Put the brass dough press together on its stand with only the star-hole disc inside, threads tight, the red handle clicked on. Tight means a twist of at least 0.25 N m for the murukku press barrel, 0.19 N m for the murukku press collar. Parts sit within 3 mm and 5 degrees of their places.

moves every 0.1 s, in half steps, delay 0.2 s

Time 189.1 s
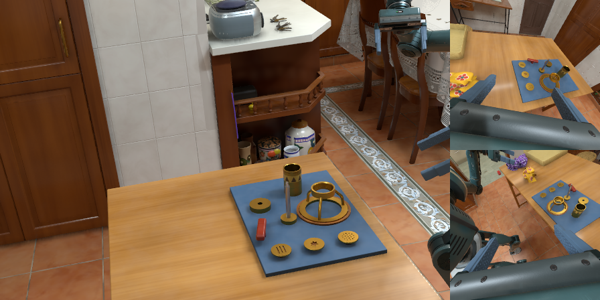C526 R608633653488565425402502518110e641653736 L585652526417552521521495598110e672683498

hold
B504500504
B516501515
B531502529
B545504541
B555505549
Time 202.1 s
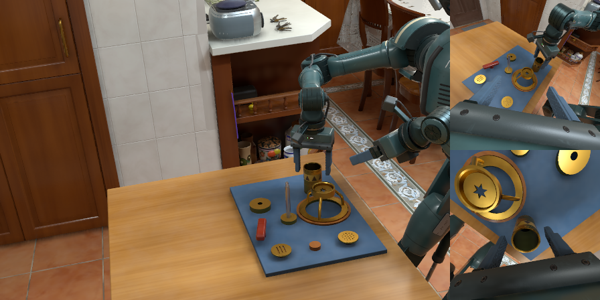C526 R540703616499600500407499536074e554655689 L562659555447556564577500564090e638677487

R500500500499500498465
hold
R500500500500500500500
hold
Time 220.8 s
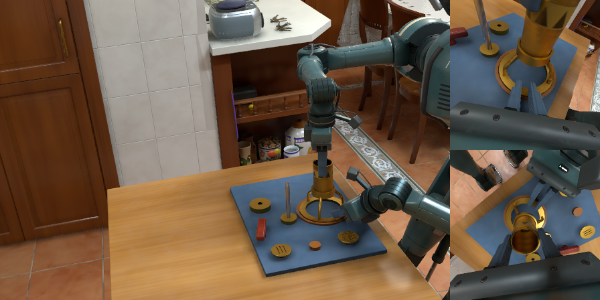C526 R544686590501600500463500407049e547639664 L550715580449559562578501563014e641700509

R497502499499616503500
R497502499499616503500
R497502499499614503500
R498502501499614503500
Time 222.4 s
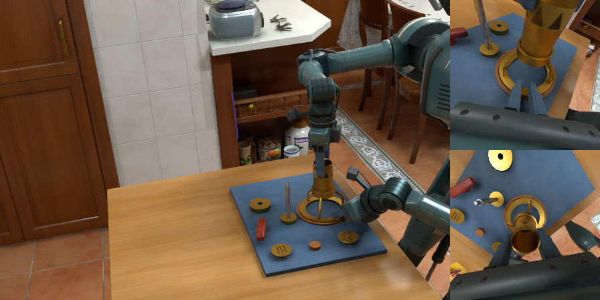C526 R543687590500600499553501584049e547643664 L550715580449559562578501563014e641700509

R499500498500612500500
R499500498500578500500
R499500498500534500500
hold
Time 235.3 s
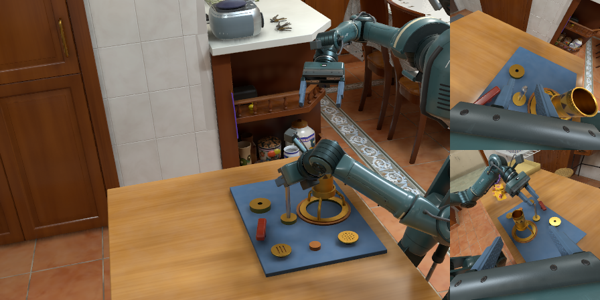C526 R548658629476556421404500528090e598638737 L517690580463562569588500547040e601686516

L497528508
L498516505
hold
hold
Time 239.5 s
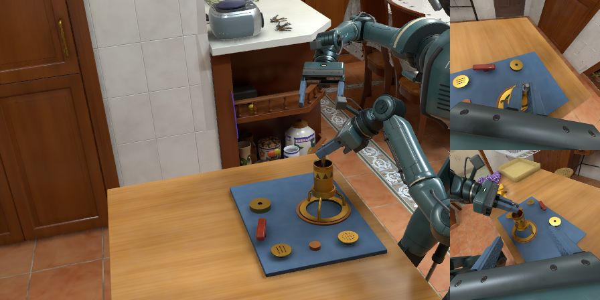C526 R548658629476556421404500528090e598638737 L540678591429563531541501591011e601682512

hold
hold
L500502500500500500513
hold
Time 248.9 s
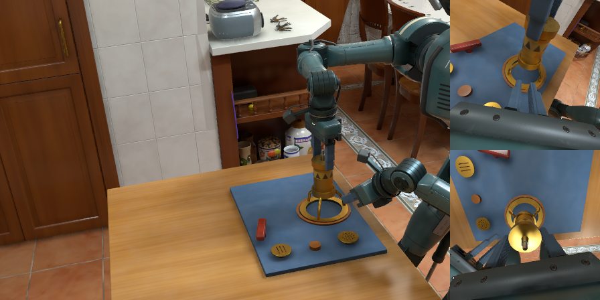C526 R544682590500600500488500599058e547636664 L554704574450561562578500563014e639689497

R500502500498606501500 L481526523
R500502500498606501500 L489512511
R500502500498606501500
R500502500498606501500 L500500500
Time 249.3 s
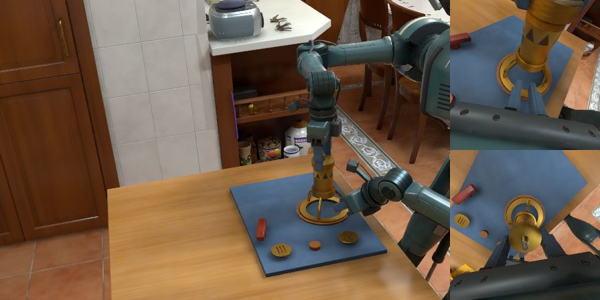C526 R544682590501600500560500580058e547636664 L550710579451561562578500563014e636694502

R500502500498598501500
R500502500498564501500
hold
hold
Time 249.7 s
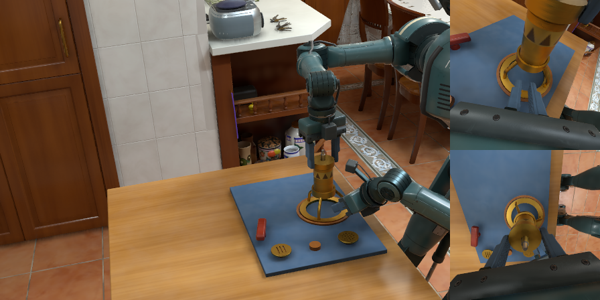C526 R544682590501600500596499527058e547636664 L550710579451561561578500563014e636694502

hold
R500502500499500503510
R500502500499500503509
hold
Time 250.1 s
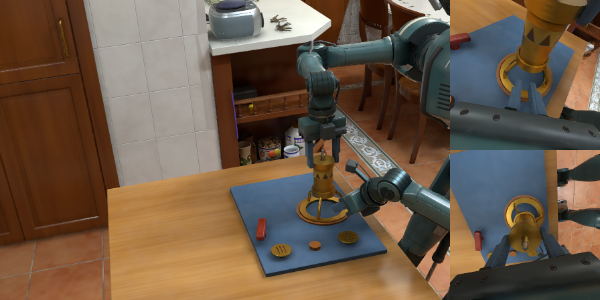C526 R544682590501600499597499525063e547636664 L550710579451561561578500563014e636694502

hold
R500500500500474500500 L500506500
R500500500500430500500 L503514501
R500500500500398500500 L503518501
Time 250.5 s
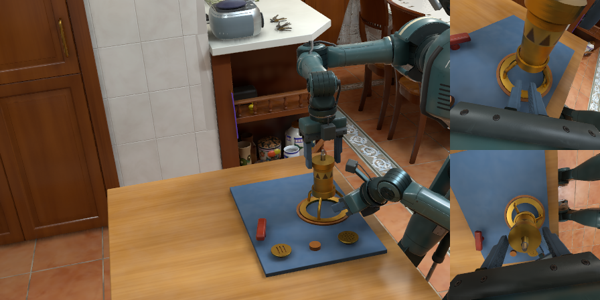C526 R544682590500600499595500532067e547637664 L550711579451561561578500563014e636694502

R500500500502388499500 L503516501
R500500500502386499500 L500516500
R500500500500386500500 L500516500
R500500500500386500500 L500514500
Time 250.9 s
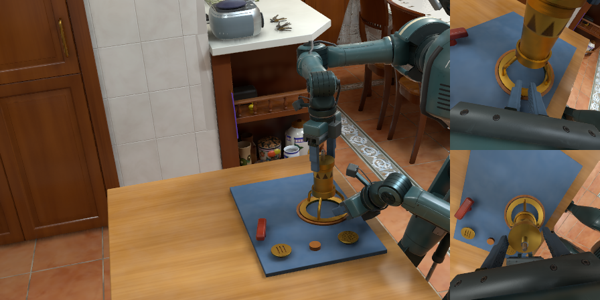C526 R544682590501600500546500589067e547636664 L550714580451562561578500563014e637694503

R500500500500386500500 L500516500
R497500499500386500500 L502518499
R497500499500386500500
R498500501500386500500
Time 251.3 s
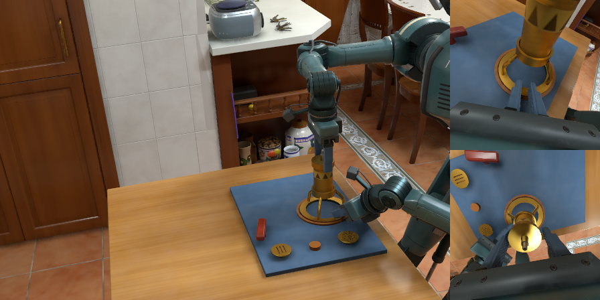C526 R544682590500600499465501594067e547636664 L550715580450560562578501563014e638694503

R500500500500386500500
R499500498500386500500
R497500499500386500500
R497500499500386500500
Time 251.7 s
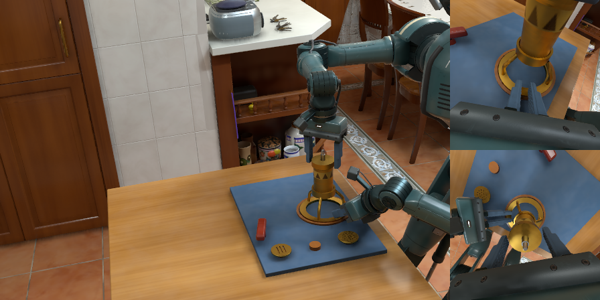C526 R544682590500600499407500538067e547636664 L550715580449560562578501563014e638695503

R498500501500386500500
R500500500500386500500
R500500500502386499500
R497500499502386499500
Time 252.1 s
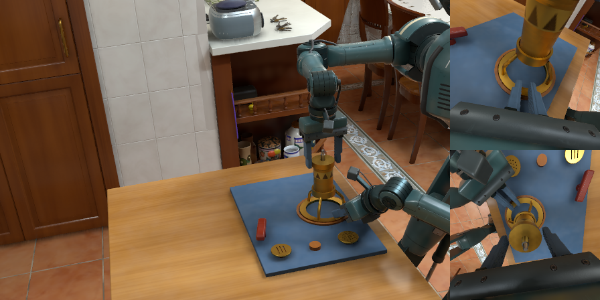C526 R544682590500600499410499457067e547636665 L550715580449560562578501563014e638695503

R497502499500386500500
R499502498500386500500
R500500500500386500500
R498500501500386500500
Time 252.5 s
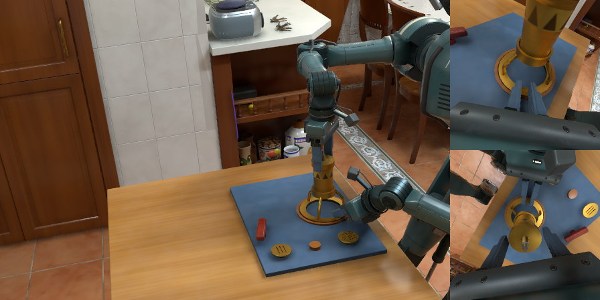C526 R544682590500600499471499404067e547636664 L550715580449560562578501563014e638695503

R498500501500386500500
R499500498502386499500
R499500498502386499500
R497502499500386500500
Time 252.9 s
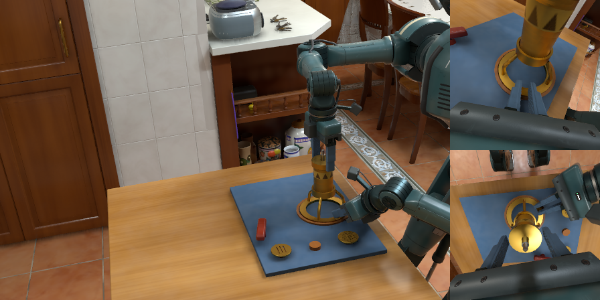C526 R544682590500600499551499414067e547636664 L550715580449560562578501563014e638695503

R498502501500386500500
R500500500500412500500
R500500500500456500500
R500500500500488500500
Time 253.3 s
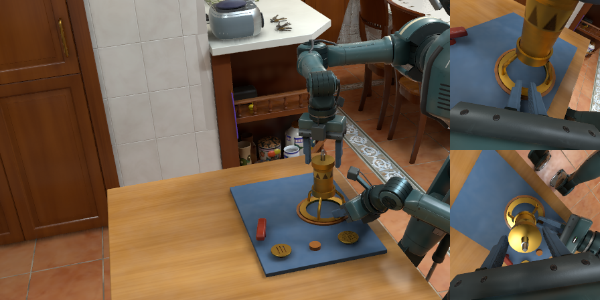C526 R544682590501600499596499473067e547636664 L550715580449560562578501563014e638695503

hold
R497502499500500500480
hold
hold
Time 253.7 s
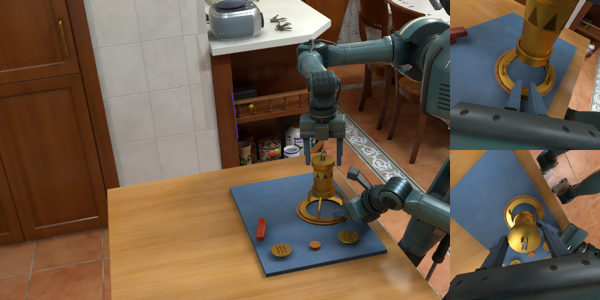C526 R544682590500600499598499478062e547636665 L550715580449560562578501563014e638695503

R500500500
R500500500502526499500
R500500500500570500500
R500500500500602500500
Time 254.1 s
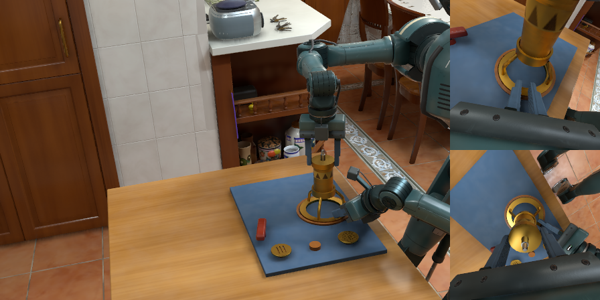C526 R544682590500600499594499465058e547636664 L550715580449560562578501563014e638695503

R500500500500612500500
R500500500500614500500
R500500500500614500500
R500500500500614500500
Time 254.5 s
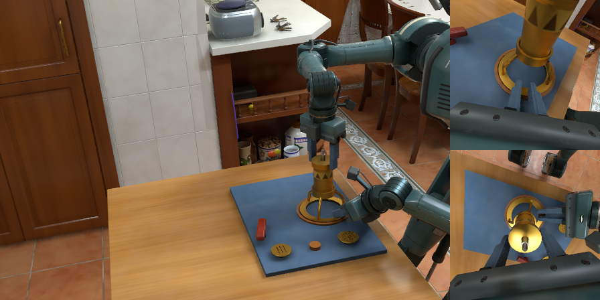C526 R544682590500600499549499413058e547636664 L550715580449560562578501563014e638695503

R500500500498614501500
R500500500498614501500
R500500500497614499500
R500500500497614499500
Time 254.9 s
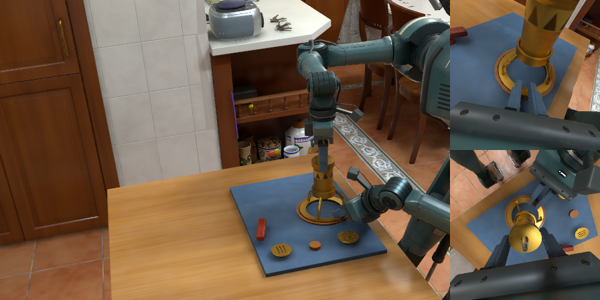C526 R544682590500600500469500405058e547636664 L550715580449560562578501563014e638695503

R500500500498614501500
R500500500498614501500
R500500500498614501500
R500500500498614501500
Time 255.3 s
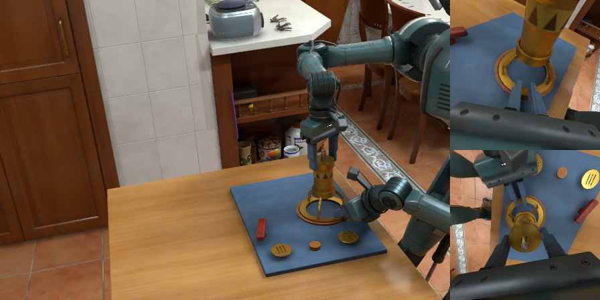C526 R544682590501600499405500468058e547636664 L550715580449560562578501563014e638695503

R500500500498614501500
R500500500501614502500e499492503
R500500500501614502500
R500500500501614502500
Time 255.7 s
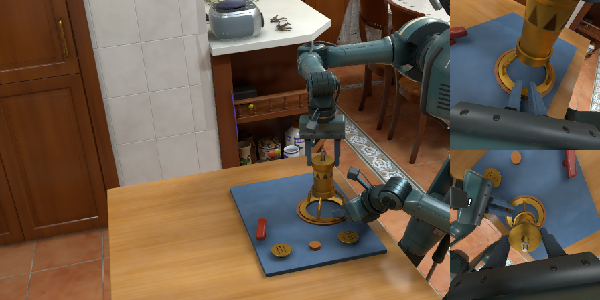C526 R544683590501600499408501539058e547636664 L550715580449560562578501563014e638695503

R500500500501614502500
R500500500500614500500
R500500500500616500500
R500500500500616500500
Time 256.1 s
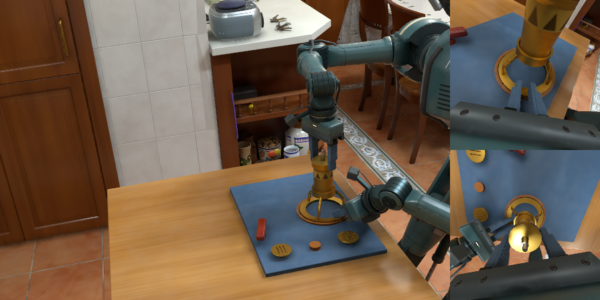C526 R544683590501600499467501594058e547636664 L550715580449560562578501563014e638695503

R500500500500614500500
R500500500500614500500
R500500500500614500500
R500500500500614500500
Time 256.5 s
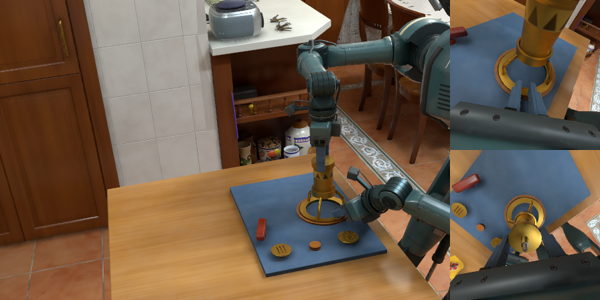C526 R544683590500600499547501588058e547636664 L550715580449560562578501563014e638695503

R500500500500614500500
R500500500500590500500
R500500500500546500500
hold
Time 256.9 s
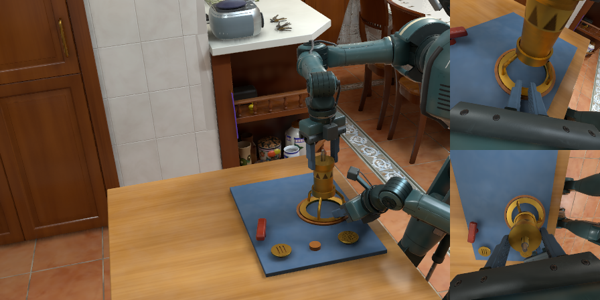C526 R544683590500600499596500527058e547636664 L550715580449560562578501563014e638695503

hold
R500500500500500500510
hold
hold
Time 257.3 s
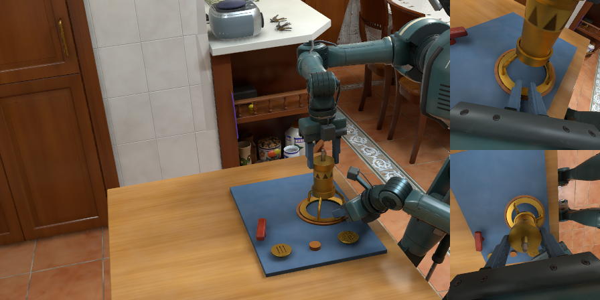C526 R544683590500600499597500525060e547636664 L550715580449560562578501563014e638695503

hold
R497500499500492500500
R497500499500454500500
R497500499500412500500
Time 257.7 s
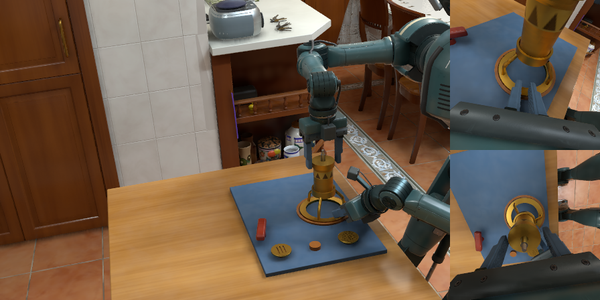C526 R544683590500600499596500526068e547636664 L550715580449560562578501563014e638695503

R498502501500390500500
R500502500500386500500
R500502500502386499500
R499500498502386499500
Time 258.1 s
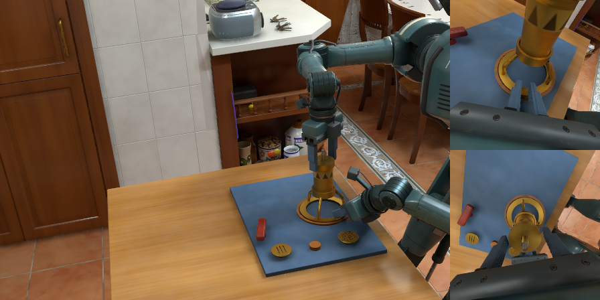C526 R544683590500600499555501583068e547636664 L550715580449560562578501563014e638695503

R497500499500386500500
R498500501500384500500
R498502501500386500500
R499502498500386500500
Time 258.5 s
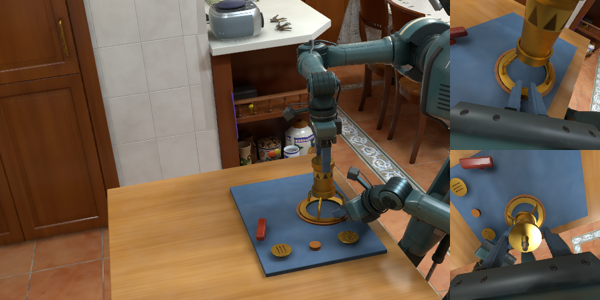C526 R544682590500600499476501597068e547636664 L550715580449560562578501563014e638695503

R499502498500386500500
R498500501500386500500
R498500501500386500500
R497500499500386500500
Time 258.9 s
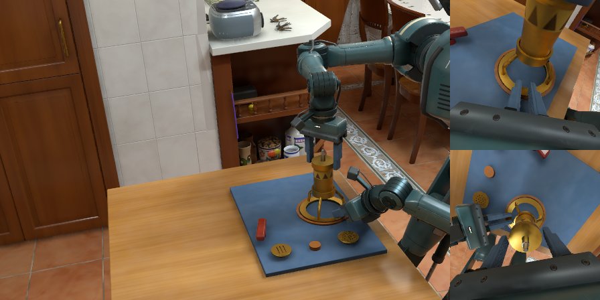C526 R544683590500600499412500547068e547636664 L550715580449560562578501563014e638695503

R499500498500386500500
R500502500500386500500
R500502500500386500500
R498502501502386499500
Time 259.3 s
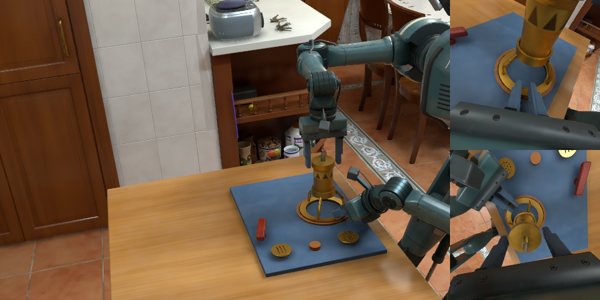C526 R544683590500600499406500467068e547636665 L550715580449560562578501563014e638695503

R497500499502386499500
R497500499500386500500
R499500498500386500500
R500502500500386500500
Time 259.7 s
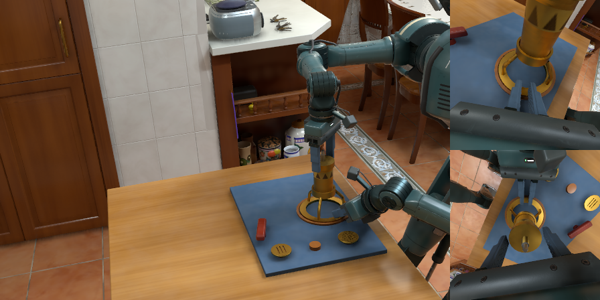C526 R544683590500600499461499408068e547636664 L550715580449560562578501563014e638695503

R500502500500386500500
R498500501500386500500
R498500501502386499500
R497500499502386499500
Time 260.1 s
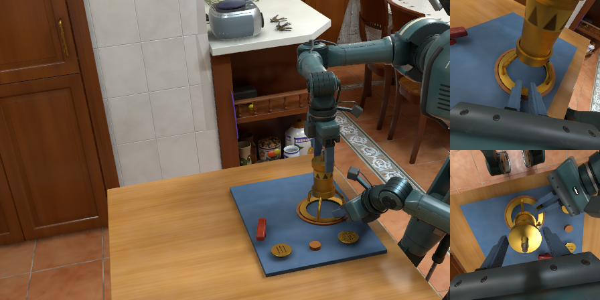C526 R544683590500600499541499409068e547636665 L550715580449560562578501563014e638695503

R499502498500384500500
R500502500500392500500
R498502501500432500500
R497500499500474500500
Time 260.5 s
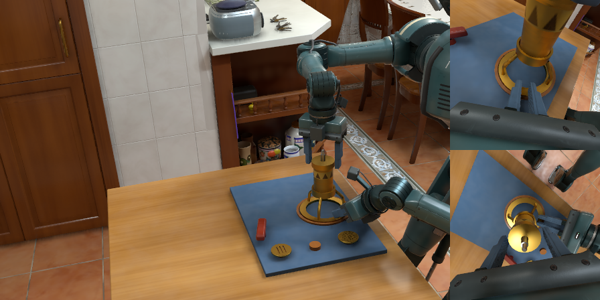C526 R544683590501600499595499468068e547636664 L550715580449560562578501563014e638695503

hold
R500500500500500500479
hold
hold
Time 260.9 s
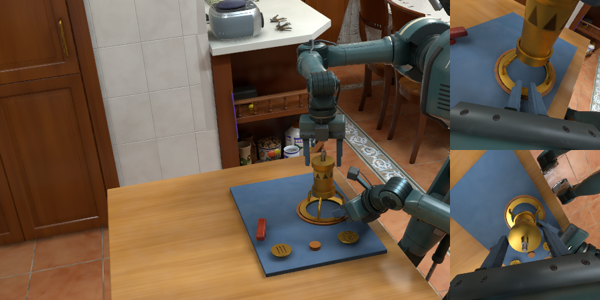C526 R544683590501600499598499479063e547636664 L550715580449560562578501563014e638695503

hold
R499502498500508500500
R499502498500546500500
R499502498500588500500
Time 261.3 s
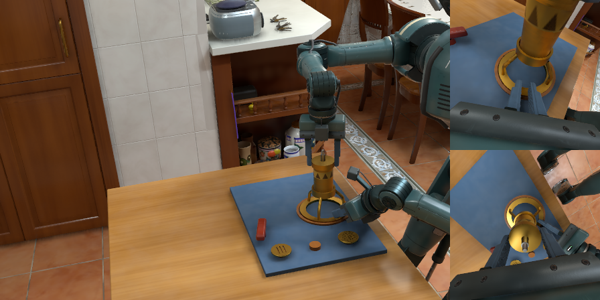C526 R544683590500600499597499477058e547636664 L550715580449560562578501563014e638695503

R500502500500610500500
R500502500500614500500
R499502498500614500500
R499502498500614500500
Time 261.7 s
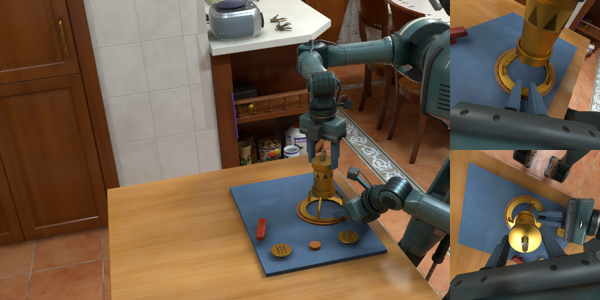C526 R544683590500600499558499419058e547636664 L550715580449560562578501563014e638695503

R499502498500614500500
R500502500498614501500
R500502500498614501500
R500502500500614500500
